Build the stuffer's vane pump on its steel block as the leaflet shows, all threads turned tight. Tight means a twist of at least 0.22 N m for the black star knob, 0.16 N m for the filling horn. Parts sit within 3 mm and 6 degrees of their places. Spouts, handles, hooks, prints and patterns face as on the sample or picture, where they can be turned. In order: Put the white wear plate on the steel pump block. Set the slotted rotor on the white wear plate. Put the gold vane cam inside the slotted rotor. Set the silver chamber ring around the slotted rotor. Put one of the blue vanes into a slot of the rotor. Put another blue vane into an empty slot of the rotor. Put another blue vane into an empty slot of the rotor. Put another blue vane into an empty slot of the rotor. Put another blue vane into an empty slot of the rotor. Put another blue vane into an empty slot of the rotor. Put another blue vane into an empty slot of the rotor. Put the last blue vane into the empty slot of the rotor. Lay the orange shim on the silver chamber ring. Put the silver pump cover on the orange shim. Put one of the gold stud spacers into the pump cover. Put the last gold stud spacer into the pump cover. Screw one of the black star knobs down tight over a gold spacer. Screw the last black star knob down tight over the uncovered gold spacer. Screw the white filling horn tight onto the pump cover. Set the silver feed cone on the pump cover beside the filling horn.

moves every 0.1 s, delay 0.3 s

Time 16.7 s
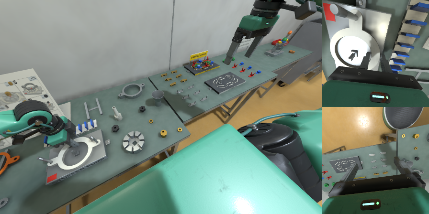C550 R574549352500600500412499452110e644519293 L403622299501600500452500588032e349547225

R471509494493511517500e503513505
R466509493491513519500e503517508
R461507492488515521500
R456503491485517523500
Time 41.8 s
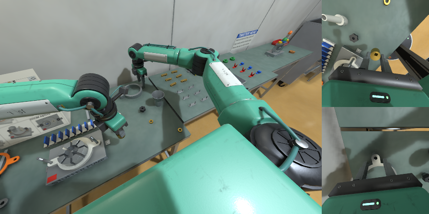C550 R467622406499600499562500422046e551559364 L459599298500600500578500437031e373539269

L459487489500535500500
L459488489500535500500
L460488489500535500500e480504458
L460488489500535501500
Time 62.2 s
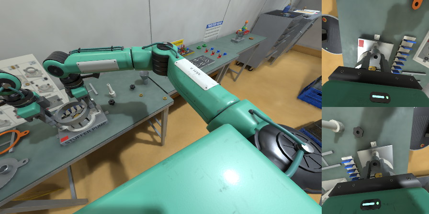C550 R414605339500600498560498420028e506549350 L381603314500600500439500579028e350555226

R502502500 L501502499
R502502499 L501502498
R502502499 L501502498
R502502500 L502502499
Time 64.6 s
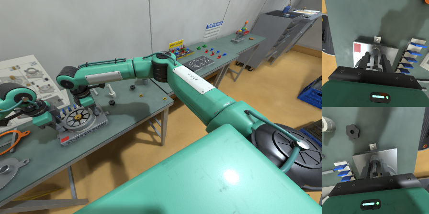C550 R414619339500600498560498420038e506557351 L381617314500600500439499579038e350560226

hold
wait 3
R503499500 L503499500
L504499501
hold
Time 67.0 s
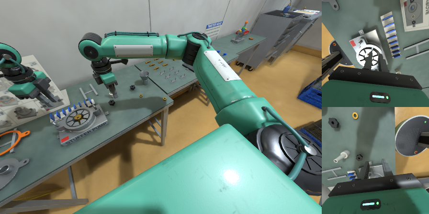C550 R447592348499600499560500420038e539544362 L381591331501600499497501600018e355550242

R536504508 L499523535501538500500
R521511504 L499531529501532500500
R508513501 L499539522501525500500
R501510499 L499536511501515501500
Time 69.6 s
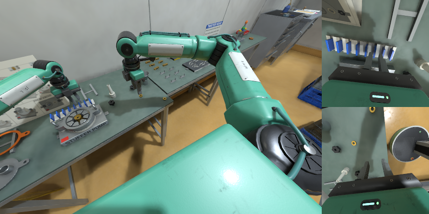C550 R472594354499600499560500420038e564547363 L379617356500600500579499561018e366562263

L500505499
hold
hold
L501499499500500500482
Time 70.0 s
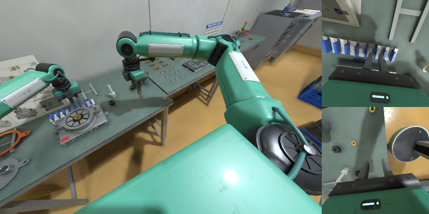C550 R472594354499600499560500420038e564547363 L379620356501600500579499561018e367563262

hold
hold
hold
hold
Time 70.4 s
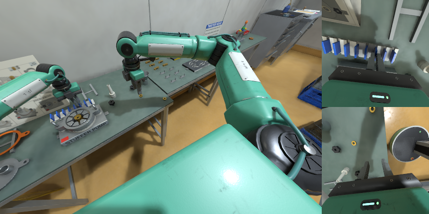C550 R472594354499600499560500420038e564547363 L379621356501600500579499561005e367564263

hold
L500491499500501501500
L501481498500503500500
L505467494500509500500
L510459490500515500500
L516461485500522500500
L519470481500525500500
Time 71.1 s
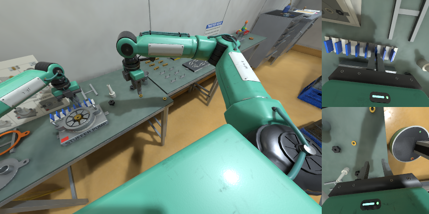C550 R472594354499600499560500420038e564547363 L379618355500600500580500560005e366562262

L521477479500526500500
L521478479499527500500
L521479479499527499500
L521479479499527499500
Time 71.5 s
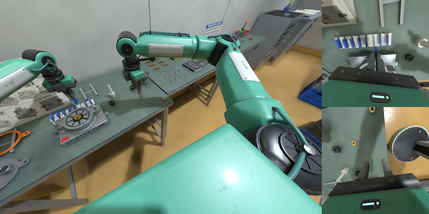C550 R472594354499600499560500420038e564547363 L385603350500600501594500535005e364556259

L521480479500527500500
L521480479500527500500
L520483480500526500500e498492496
L519488481500526499500e498494496
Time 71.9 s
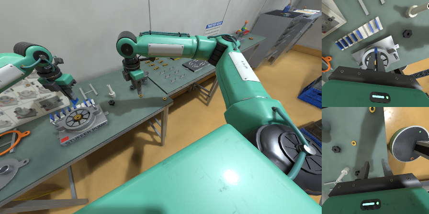C550 R472594354499600499560500420038e564547363 L393595342500600500600500497005e361552255

L516499484499526500500
L512509488499527500500
L507523492500526500500
L504532495500524499500
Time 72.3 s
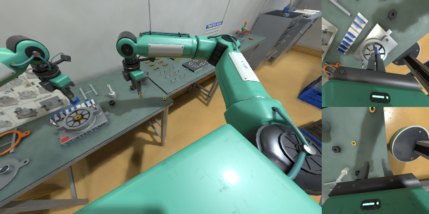C550 R472594354499600499560500420038e564547363 L402589334500600501591501459005e359549252

L502531497500519499500
L501522499500513500500
L500511500
L501503499500502500500
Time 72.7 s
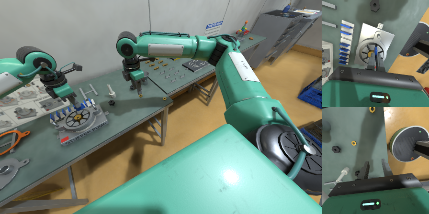C550 R472594354499600499560500420038e564547363 L405597331500600500571500429005e359554251

hold
hold
hold
hold
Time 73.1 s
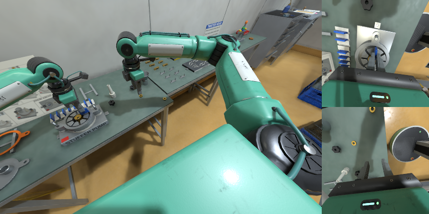C550 R472594354499600499560500420038e564547363 L405603331500600500562500421005e358557250

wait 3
L500499499
L500499499498500499500
L499500499496501497500
L499501499496501497500
L500503498
L500504498
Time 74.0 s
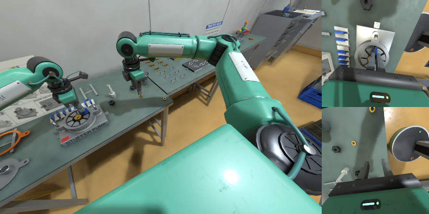C550 R472594354499600499560500420038e564547364 L405603331502600498561497421005e359557251

L500505499
L500505499
L501505499
L501505499
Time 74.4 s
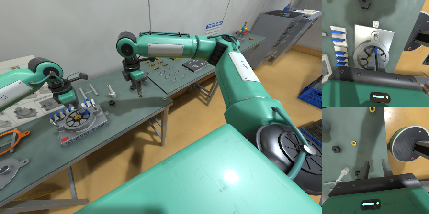C550 R472594354499600499560500420038e564547363 L405605330504600495561494421005e359558251

L501505499
L501505499
L500505499
L500505499
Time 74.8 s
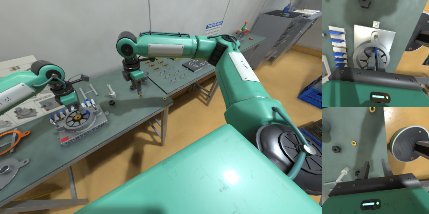C550 R472594354499600499560500420038e564547363 L405607330504600495561494421005e359559251

L500505499
L501505499
hold
hold
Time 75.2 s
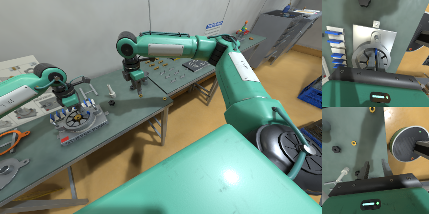C550 R472594354499600499560500420038e564547363 L405610330504600495561494421005e359560251

hold
L501499499500500500510
L501499499500500500509
hold
hold
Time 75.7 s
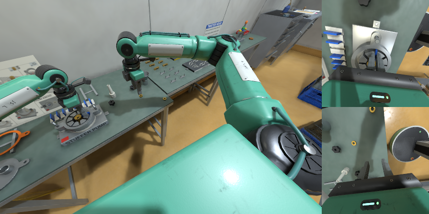C550 R472594354499600499560500420038e564547363 L405611330504600495561494421005e359561251

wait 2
L499491500
L497483501500503500500
L488481508501516500500
L478487514502529500504
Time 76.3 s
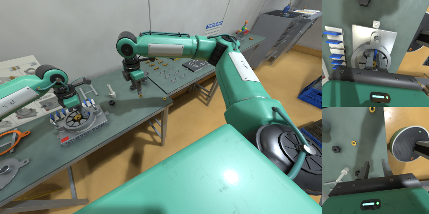C550 R472594354499600499560500420038e564547363 L405611330504600495561494421014e359561251

L470496519503537499500
L468503521503541499500
L467507521502542500500
L468507521502542501500
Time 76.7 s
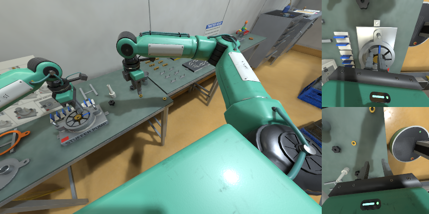C550 R472594354499600499560500420038e564547364 L400605334503600496543495410015e359558252

L468506521502542501500
L469507520502542501500
L473512518502542501500
L478517514502539501500
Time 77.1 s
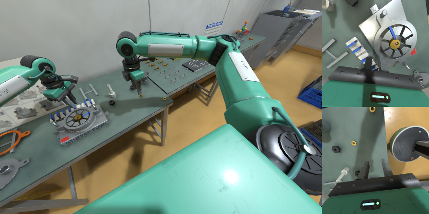C550 R472594354499600499560500420038e564547363 L386607343502600498485498401018e361559254

L486518508501530500500
L495516503501519500500
L500510500501510500500
hold
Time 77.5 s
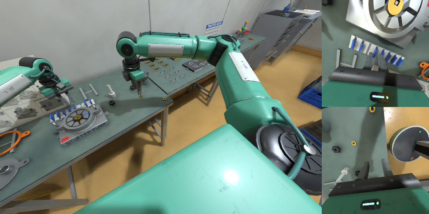C550 R472594354499600499560500420038e564547363 L375612350500600500433500425018e363561257

hold
hold
hold
hold
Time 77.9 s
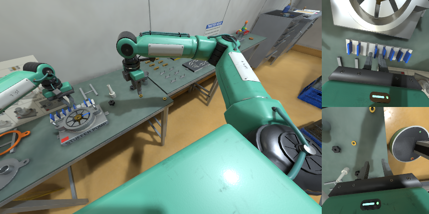C550 R472594354499600499560500420038e564547363 L373617351501600500421501439018e363563258

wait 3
L501501499
L501503499
L501507499
L501508499
L501508499
L500505499
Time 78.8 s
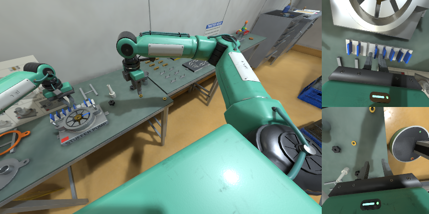C550 R472594354499600499560500420038e564547363 L373618351501600500421501439018e363563258

L500502499
hold
L501499499500500500482
hold
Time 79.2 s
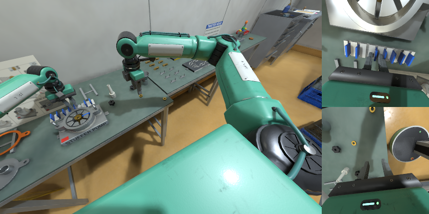C550 R472594354499600499560500420038e564547363 L373621351500600500421501439018e363565258

hold
hold
hold
hold
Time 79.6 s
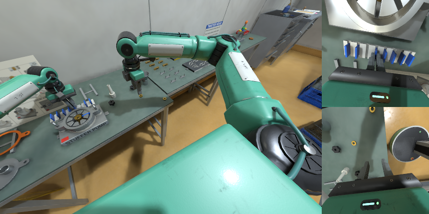C550 R472594354499600499560500420038e564547363 L373621351501600500421501439005e363565258

L501491499500498501500
L501481499500497501500
L503465497500494500500
L507456493500491499500
L516458487500487500500
Re498500500 L525469479500483500500e494485491
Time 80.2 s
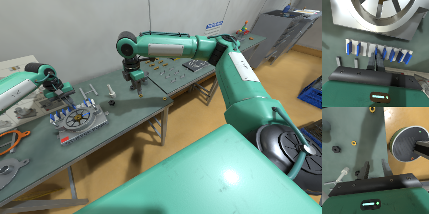C550 R472594354499600499560500420038e564547363 L373617351500600500423500437005e363563258

L531480473500481500500
L533487471500481499500
L534492470499481499500
L534493470499481500500
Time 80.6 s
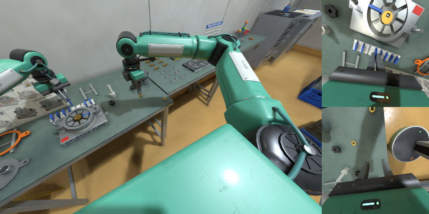C550 R472594354499600499560500420038e564546363 L381601345500600501437500422005e361556255

L535493470500482500500
L534494471500482500500
L529500475500483499500
L522507482500485499500
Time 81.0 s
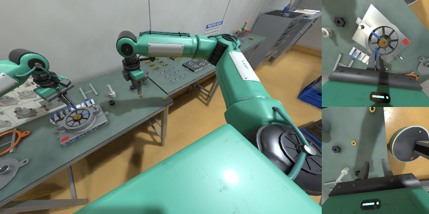C550 R472593354499600499560500420038e564546363 L395598333499600500460500408005e358554249

L513513490499488499500
L505515496499492500500
L502510498
hold
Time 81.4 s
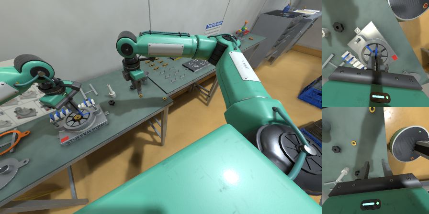C550 R472593354499600499560500420038e564546364 L405599325500600501482501402005e356555246

R501499499 L500499499501500500500
hold
hold
hold
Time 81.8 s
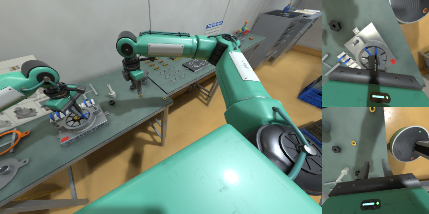C550 R472594354499600499560500420038e564546363 L406603324500600500487500401005e356557246

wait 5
L501500499501500500500
L501500498502500500500
L500501498502500500500
L500502499
L501504499
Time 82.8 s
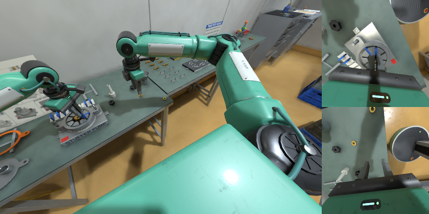C550 R472594354499600499560500420038e564546363 L406603324500600501487501401005e356557245

L501505499
L501505499
L500505499
L501505499
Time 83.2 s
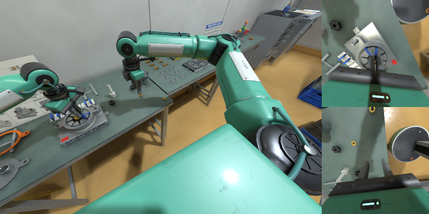C550 R472594354499600499560500420038e564546363 L406604324500600502487502401005e356558245

L501505499
L501505499
L500505499
L500505499
